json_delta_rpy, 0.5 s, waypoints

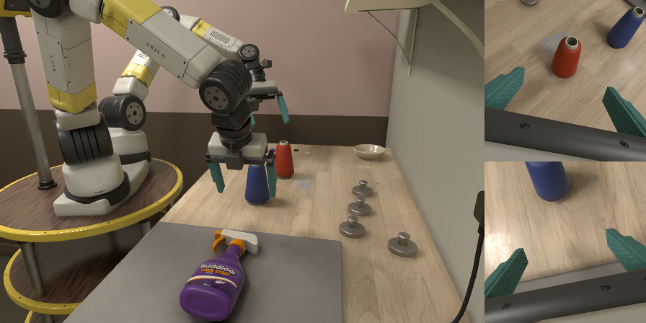R 495 -307 97, 12 38 -92, 96 -28 1, 110. L 584 89 154, 21 -65 -73, -95 -32 1, 110. Camera 487 -1012 417, 0 94 -34, 100 -1 -4

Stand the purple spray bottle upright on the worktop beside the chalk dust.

{"right": {"position": {"x": -18.3, "y": -91.5, "z": 7.9}, "rotation": {"roll": -19.3, "pitch": 5.6, "yaw": -0.9}}, "left": {"position": {"x": 0.1, "y": -0.2, "z": -0.1}}}
